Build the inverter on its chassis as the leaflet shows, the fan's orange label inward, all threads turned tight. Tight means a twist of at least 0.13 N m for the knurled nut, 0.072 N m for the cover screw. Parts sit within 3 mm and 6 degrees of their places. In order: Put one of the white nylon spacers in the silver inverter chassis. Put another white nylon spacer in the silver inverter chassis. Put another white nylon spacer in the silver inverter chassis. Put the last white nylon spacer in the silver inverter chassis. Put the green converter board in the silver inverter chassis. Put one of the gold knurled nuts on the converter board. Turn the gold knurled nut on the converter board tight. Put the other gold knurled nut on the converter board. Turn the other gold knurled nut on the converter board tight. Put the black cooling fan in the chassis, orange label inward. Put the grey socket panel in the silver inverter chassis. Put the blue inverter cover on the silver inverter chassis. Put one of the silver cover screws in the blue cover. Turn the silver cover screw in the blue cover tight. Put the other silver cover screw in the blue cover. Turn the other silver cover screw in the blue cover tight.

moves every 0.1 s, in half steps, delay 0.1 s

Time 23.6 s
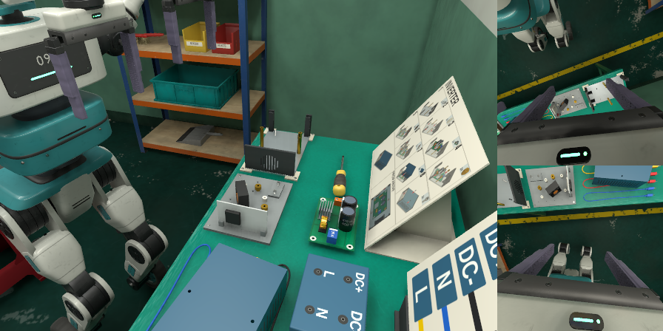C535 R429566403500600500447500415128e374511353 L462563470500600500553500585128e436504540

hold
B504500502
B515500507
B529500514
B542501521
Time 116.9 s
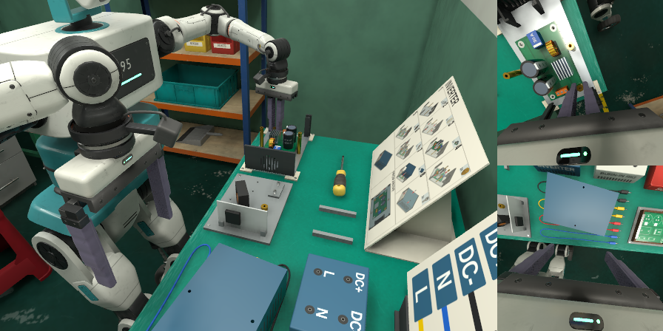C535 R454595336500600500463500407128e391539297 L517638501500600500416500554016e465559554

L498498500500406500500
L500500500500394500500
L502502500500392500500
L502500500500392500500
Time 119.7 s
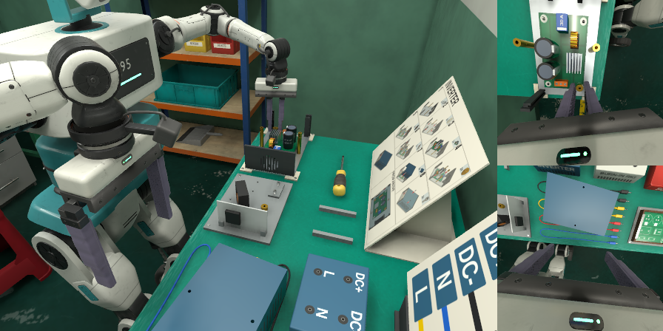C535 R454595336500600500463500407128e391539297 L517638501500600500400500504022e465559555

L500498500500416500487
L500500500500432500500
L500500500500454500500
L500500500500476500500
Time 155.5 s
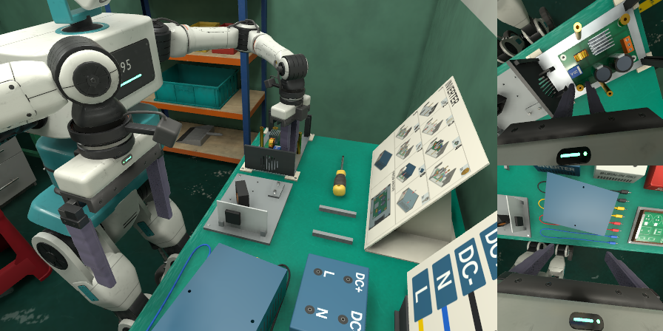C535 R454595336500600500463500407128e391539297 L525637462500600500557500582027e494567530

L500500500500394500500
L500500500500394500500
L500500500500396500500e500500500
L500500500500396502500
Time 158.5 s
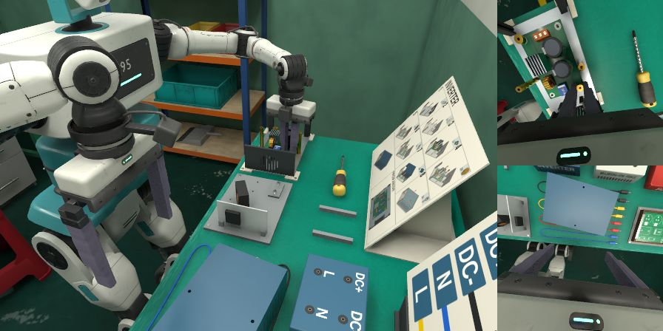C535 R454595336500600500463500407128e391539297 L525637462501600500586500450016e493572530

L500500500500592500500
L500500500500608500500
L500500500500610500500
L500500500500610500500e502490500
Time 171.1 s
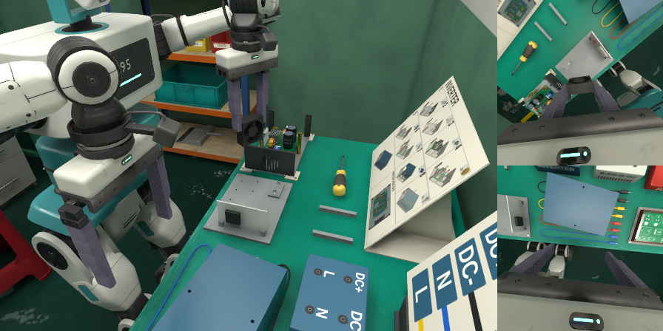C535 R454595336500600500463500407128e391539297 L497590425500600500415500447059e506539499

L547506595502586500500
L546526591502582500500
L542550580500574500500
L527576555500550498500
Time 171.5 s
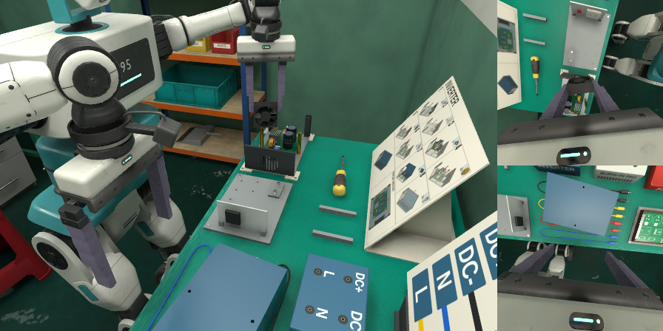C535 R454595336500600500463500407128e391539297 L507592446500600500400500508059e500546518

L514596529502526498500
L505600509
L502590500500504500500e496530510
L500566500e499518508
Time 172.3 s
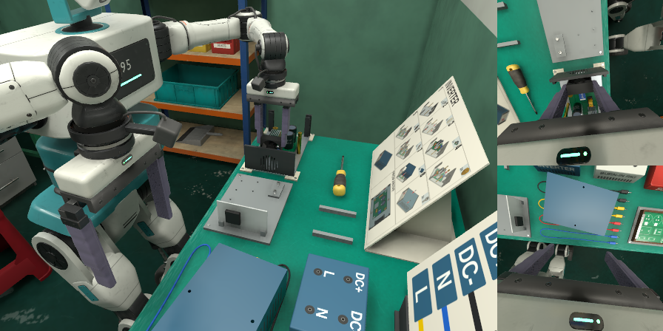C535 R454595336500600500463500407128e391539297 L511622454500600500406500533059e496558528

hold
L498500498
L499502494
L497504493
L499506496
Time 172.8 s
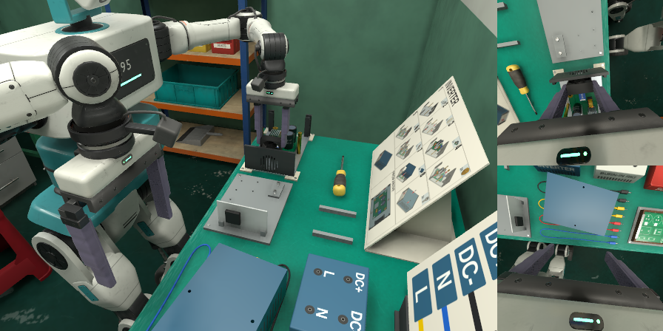C535 R454595336500600500463500407128e391539297 L511622454500600500406500533059e496558527

L499506496
L498508498
L500508500
L500508500
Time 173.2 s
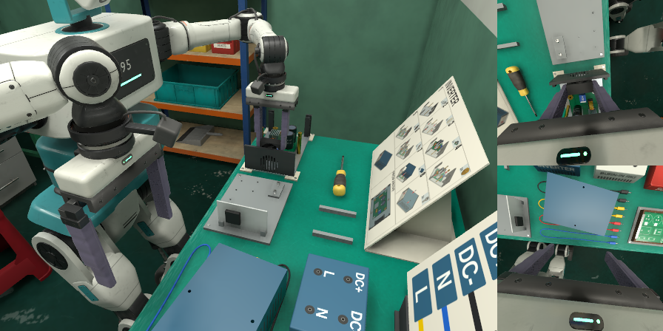C535 R454595336500600500463500407128e391539297 L511624453500600500406500533059e497559527

L500506500
hold
hold
hold
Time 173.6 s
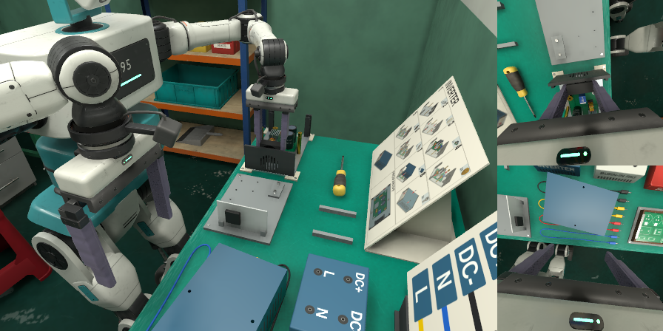C535 R454595336500600500463500407128e391539297 L511625453500600500406500533059e497559527

L500508500
L500516500
L500524500
L500528500
L500524500
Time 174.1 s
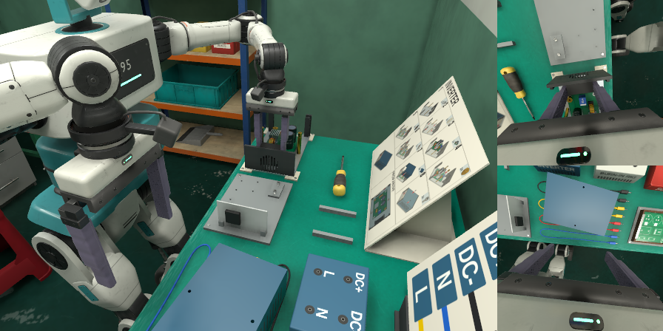C535 R454595336500600500463500407128e391539297 L511628453500600500406500533059e497561527

L500516500500500500510
L500508500500500500509
hold
hold
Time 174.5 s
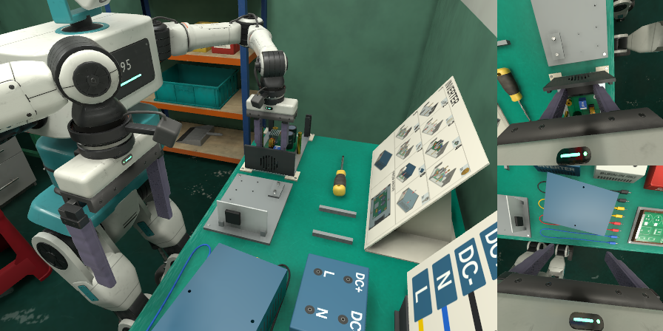C535 R454595336500600500463500407128e391539297 L511632453500600500406500533059e497562527

hold
hold
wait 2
L500488500
L500472500
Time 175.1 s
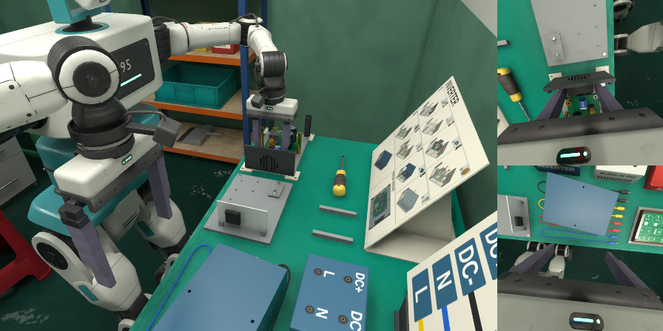C535 R454595336500600500463500407128e391539297 L511632453500600500406500533068e497562527

L500448498500498500500
L495432491500492500492
L486442461500472500500
Re500500500 L475462429500450500483e535478433
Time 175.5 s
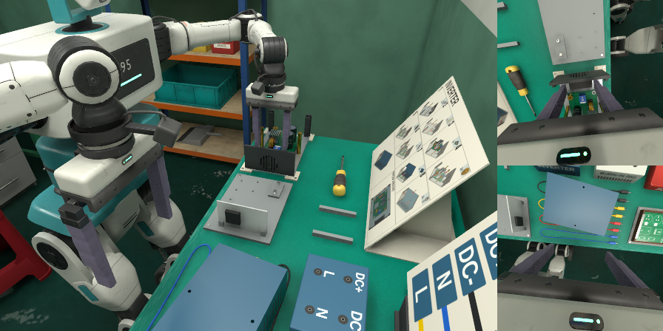C535 R454595336500600500463500407128e391539297 L511622452500600500405500530068e497559526

L470482410500436500500
L467496403500430500477
L466502401500428500500
L466500401498428500491
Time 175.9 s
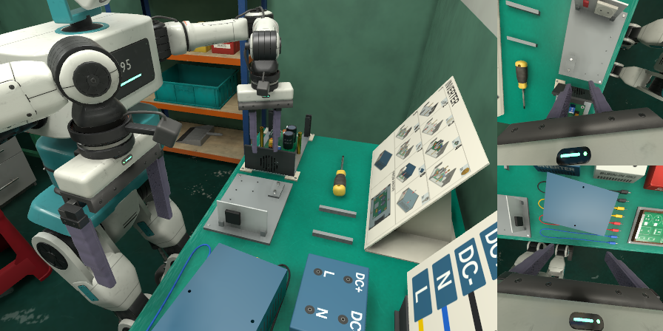C535 R454595336500600500463500407128e391539297 L505617434500600501401500487042e505556509

L465500403498428500500
L465500403498428500491
L467500403498428500500
L467500403498430500493e492488403
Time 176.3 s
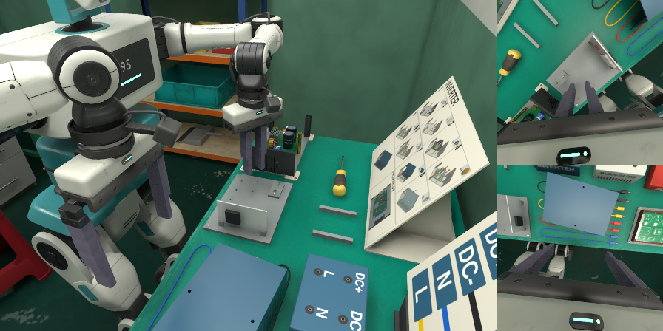C535 R454595336500600500463500407128e391539297 L497617412500600501422500437024e509555486

L470502414498436500500
L475506429498446500500
L485512453498466500500
L492518476500482500500
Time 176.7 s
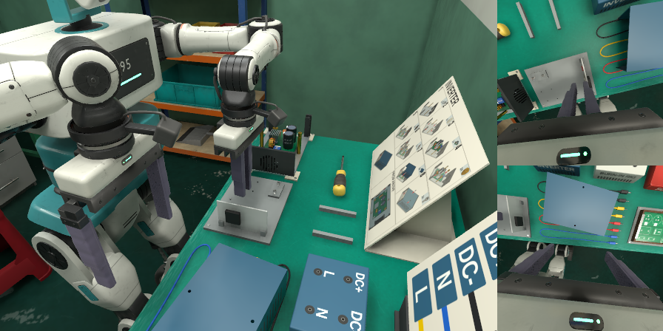C535 R454595336500600500463500407128e391539297 L491618393500600500460500408017e507553467

hold
L500504500
hold
L500500500
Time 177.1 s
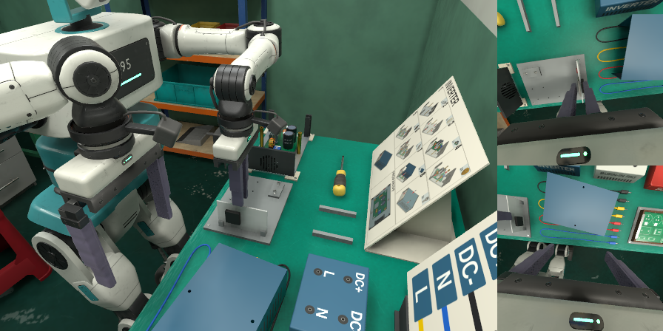C535 R454595336500600500463500407128e391539297 L490620390500600501468501405017e506555463

L500502500
L500512500
L500522500
L500528500498500500500
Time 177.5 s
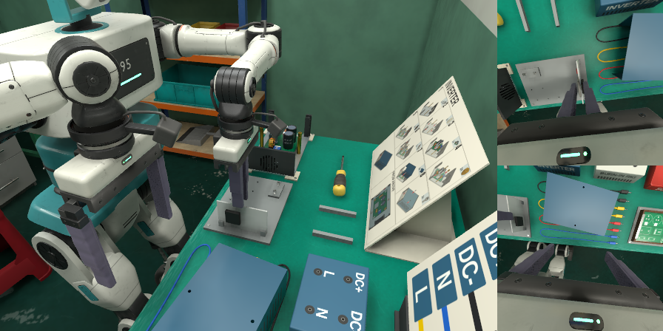C535 R454595336500600500463500407128e391539297 L490622390500600501467500405017e506555463

L500526500
L500516500
hold
hold
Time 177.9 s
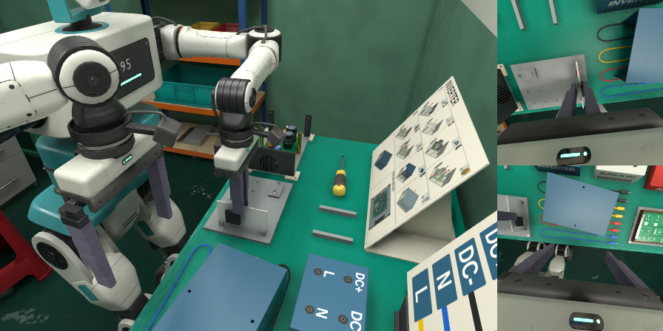C535 R454595336500600500463500407128e391539297 L490626390500600500467500405017e506558464

L500500500500500500483
hold
hold
hold
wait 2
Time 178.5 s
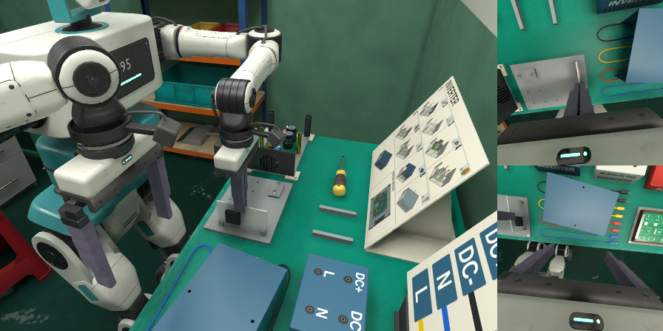C535 R454595336500600500463500407128e391539297 L490626390500600500467500405002e506558464

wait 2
L500488500
L502472502
L503448509
L507430521
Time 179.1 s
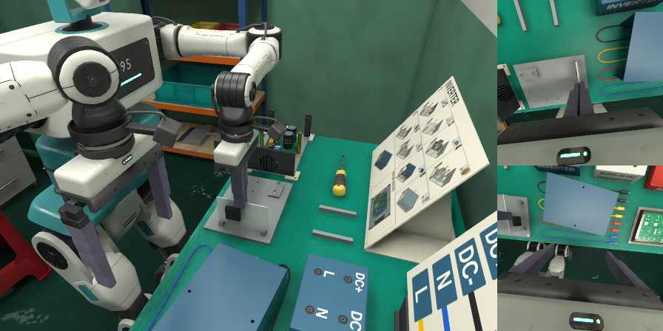C535 R454595336500600500463500407128e391539297 L490622391500600500467500405002e506556464

L515426543
L523434567
L531452584
L533470595
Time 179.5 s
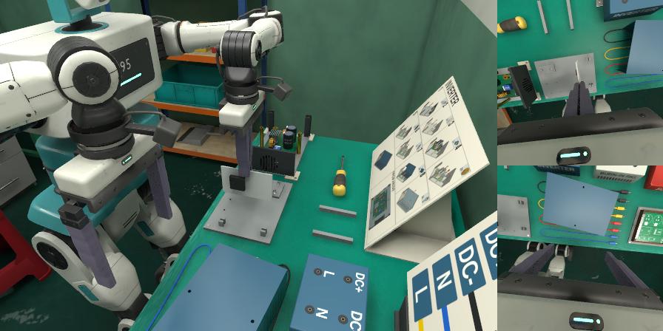C535 R454595336500600500463500407128e391539297 L494607402500600499467499405002e508549473

L533486597
L534494599
L534498599
L534500599
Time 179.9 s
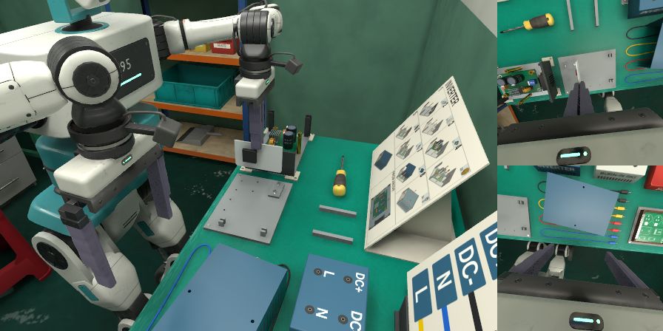C535 R454595336500600500463500407128e391539297 L501604424500600499467499405002e508549495

L534500599
L534500599
L535500597
L535500597
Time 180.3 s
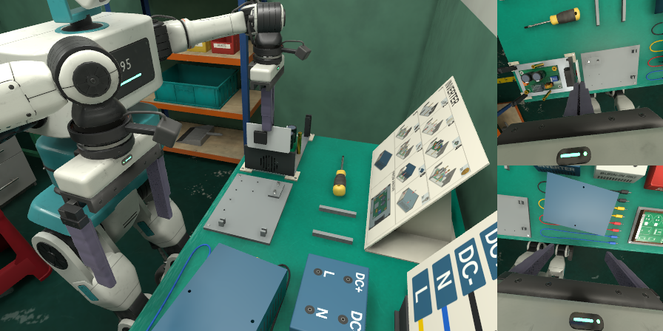C535 R454595336500600500463500407128e391539297 L509604445500600499467499405002e502551517

L535498597
L534500599
L536500599
L536500599
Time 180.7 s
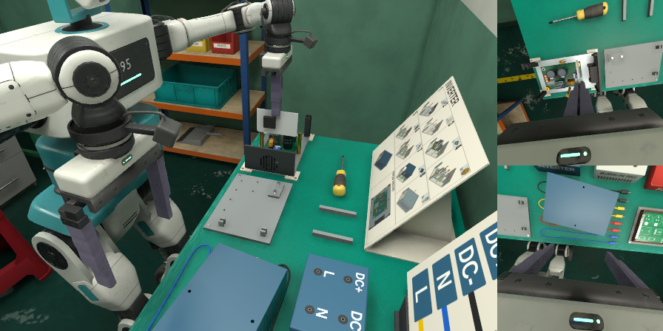C535 R454595336500600500463500407128e391539297 L516604467500600499467499405002e491554534

L535500597
L533500595
L532500588
L528502578
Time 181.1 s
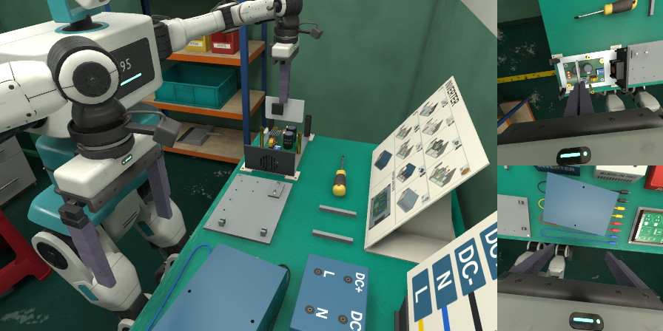C535 R454595336500600500463500407128e391539297 L523604489500600499468499405002e479555546

L522504562
L518504550
L514506537
L510508526
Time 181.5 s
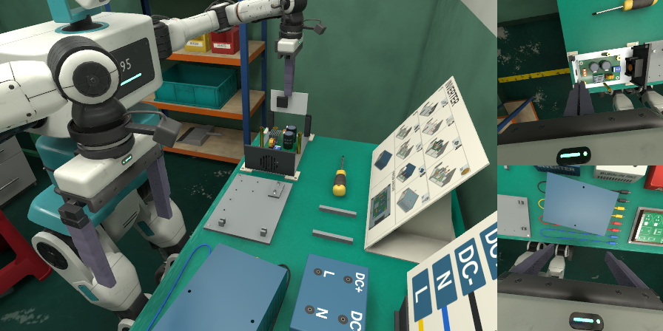C535 R454595336500600500463500407128e391539297 L527605502500600499467499405002e473556550

L504504513
L501500504
hold
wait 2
L500504498
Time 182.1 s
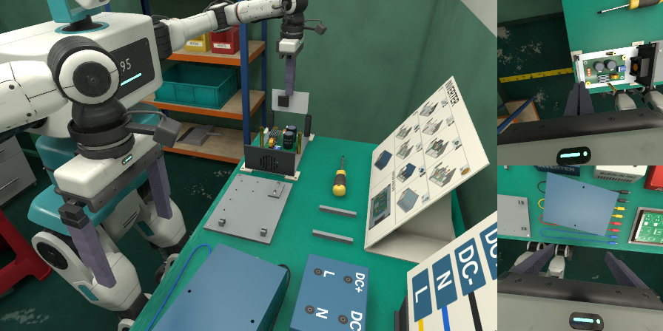C535 R454595336500600500463500407128e391539297 L528606505500600500468500405002e472556551

L501508496
L500508498
L500506500
L501504504
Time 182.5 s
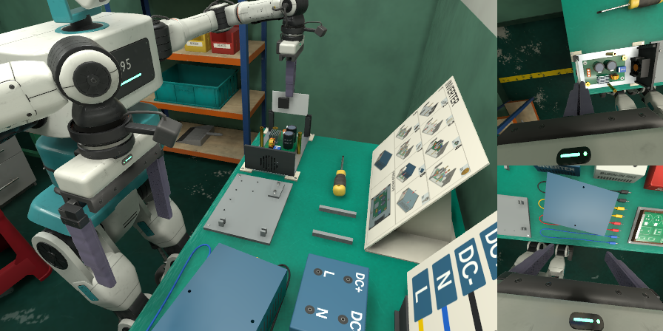C535 R454595336500600500463500407128e391539297 L528607504500600500467500405002e472556551

hold
L501502504
L500506502
L500508500
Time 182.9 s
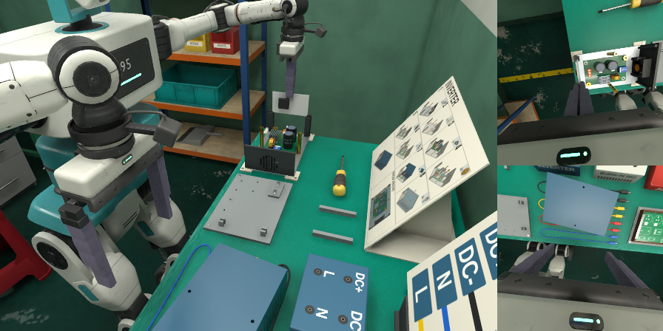C535 R454595336500600500463500407128e391539297 L529608505500600500467500405002e471556551

L500508498
hold
hold
hold
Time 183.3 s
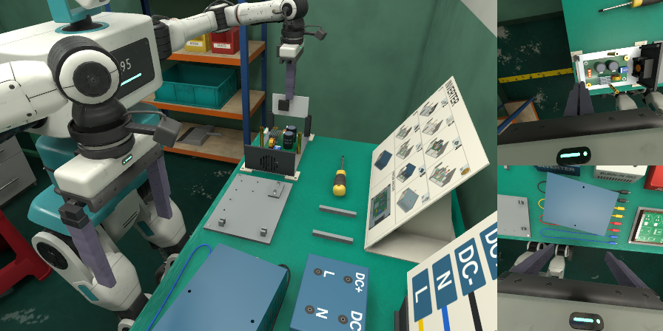C535 R454595336500600500463500407128e391539297 L529610505500600500468500405002e471557551

L498512500
L498526500
L500542500
L500550500
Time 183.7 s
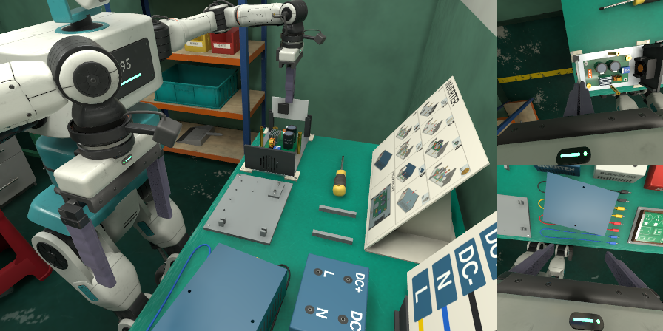C535 R454595336500600500463500407128e391539297 L528614505500600500467500405002e471557552

L500552500
L500548500
L500536500
L500522500500500500514
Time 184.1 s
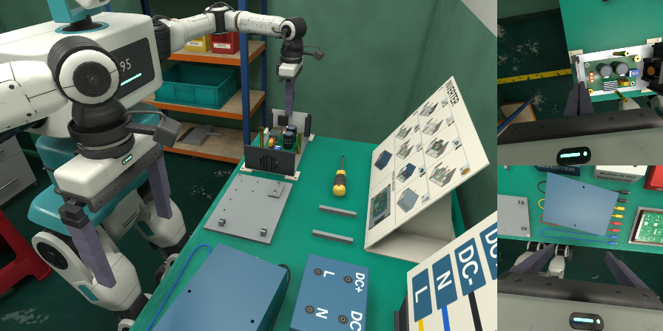C535 R454595336500600500463500407128e391539297 L528625505500600500467500405002e470558552

L500510500
L500502500
hold
hold
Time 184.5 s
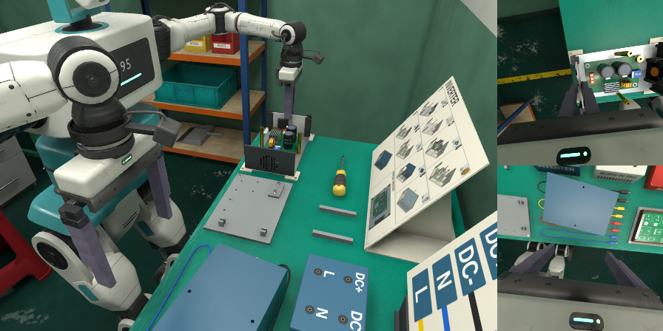C535 R454595336500600500463500407128e391539297 L528627505500600500467500405016e470558552

hold
R500492500504506501500 L498486498
R504482499508514501500 L497472491498504500506
R515474494512524504500 L490462464494510499500
R528474488517534507500 L480462434490518498514
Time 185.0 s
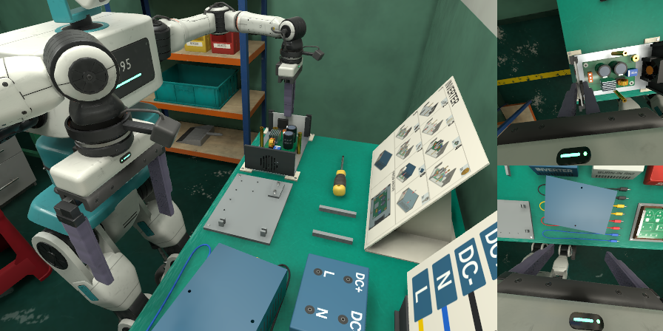C535 R455592336499600504456503410128e391539297 L528623503500600499465499406016e470558552

R544480479523542508500 L472474410488524498500
R555486473525546510500e512500500 L467486395486528498508e525494484
R564492470524546512500 L465496391485528495500
R568496469522546514500 L465498391485528495508
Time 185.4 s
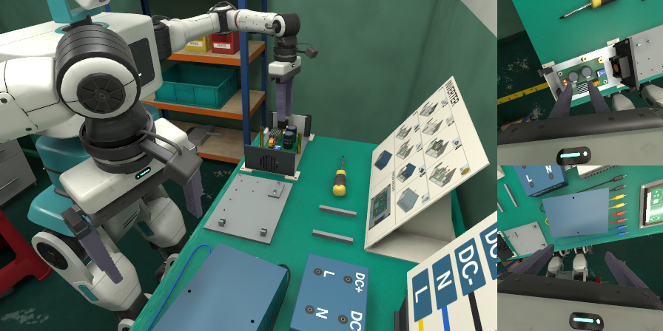C535 R465588331496597522429513431128e395538298 L522618482502599489448492415038e474558549

R562506470522544516500 L465500391485528495500
R553514472521544520500 L466500389483528493508
R546524477523542522500 L465500391483528493500
R541534482522542524500 L465498391483528493508e544500457
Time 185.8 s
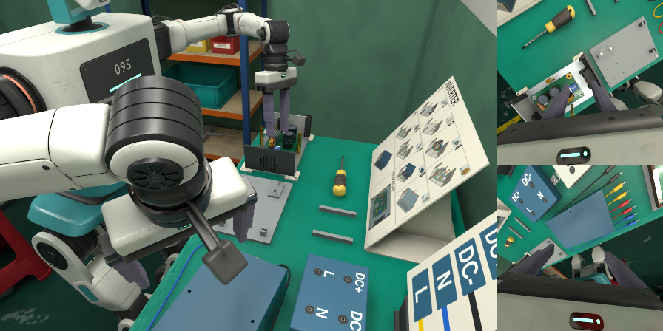C535 R478590325493591540409510460128e407538300 L515618458503597478431486429054e482558543

R531544487520542526500 L465498391483528491500
R524550492520540528500 L465498391486528490508
R519556495522540528500 L465498391486528490500
R514560498522540528500 L467498391484528489508
